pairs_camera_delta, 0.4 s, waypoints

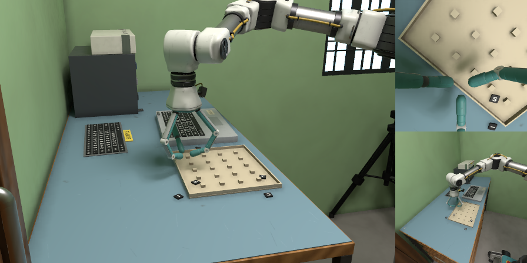R -32 81 968, 1 94 33, 44 29 -85, 24, tips 0 -19 167, 16 9 167, -16 9 167. Base. Camera 415, 0 -95 -33

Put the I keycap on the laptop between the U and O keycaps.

position x=+0 y=+49 z=-109 rotation rx=+0.1 ry=+33.9 rz=+11.9 grip=-1 thumb thumb_x=+0 thumb_y=+0 thumb_z=+0 index index_x=+0 index_y=+0 index_z=+0 middle middle_x=+1 middle_y=+0 middle_z=+0 | base forward=+0 left=+0 turn_left=+0.0
